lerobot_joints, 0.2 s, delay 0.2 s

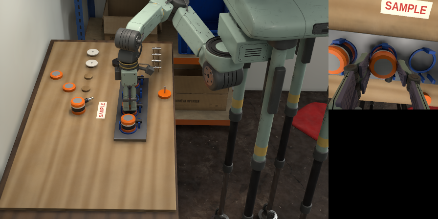R joints 78 104 -71 134 -67 93 -116, 544 -42 881, 0 0 -100, -9 -100 0, 48. Torso joints 575. Base. Camera 718 1360 1932, -17 -77 -61, -98 19 2
{"j1.pos": 78.2, "j2.pos": 103.9, "j3.pos": -71.2, "j4.pos": 133.9, "j5.pos": -67.1, "j6.pos": 93.1, "j7.pos": -116.3, "grip.pos": 40, "t1.pos": 575.2, "forward.pos": 0.0, "left.pos": 0.0, "turn_left.pos": 0.0}

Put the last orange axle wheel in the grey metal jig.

{"j1.pos": 78.1, "j2.pos": 104.0, "j3.pos": -71.1, "j4.pos": 133.8, "j5.pos": -66.7, "j6.pos": 93.4, "j7.pos": -116.3, "grip.pos": 49, "t1.pos": 575.2, "forward.pos": -0.1, "left.pos": 0.0, "turn_left.pos": 0.0}
